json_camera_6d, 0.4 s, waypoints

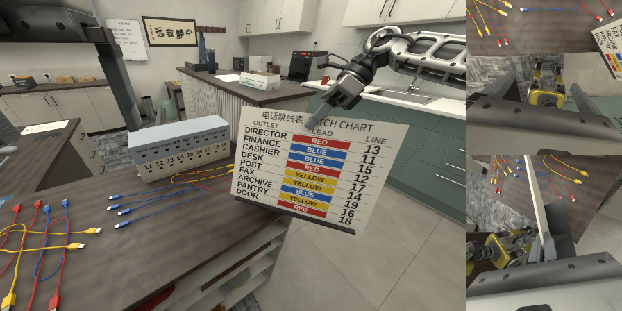R 207 -84 420, -57 73 38, 32 -23 92, 4. L -177 -34 170, 0 82 57, 97 -15 21, 110. Base. Head -15 35. Camera 503, 0 -82 -57
{"right": {"position": [0.207, -0.084, 0.420], "rotation": [-0.755, -0.648, 0.101, 0.322, -0.232, 0.918], "gripper": 0.004}, "left": {"position": [-0.177, -0.034, 0.170], "rotation": [-0.258, -0.554, 0.792, 0.966, -0.148, 0.212], "gripper": 0.110}, "base": [0.000, 0.000, 0.000], "head": [-0.262, 0.611]}

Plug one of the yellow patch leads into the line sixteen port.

{"right": {"position": [0.207, -0.084, 0.418], "rotation": [-0.755, -0.646, 0.112, 0.322, -0.216, 0.922], "gripper": 0.000}, "left": {"position": [-0.177, -0.033, 0.170], "rotation": [-0.258, -0.554, 0.791, 0.966, -0.148, 0.212], "gripper": 0.110}, "base": [0.000, 0.000, -0.234], "head": [-0.261, 0.611]}
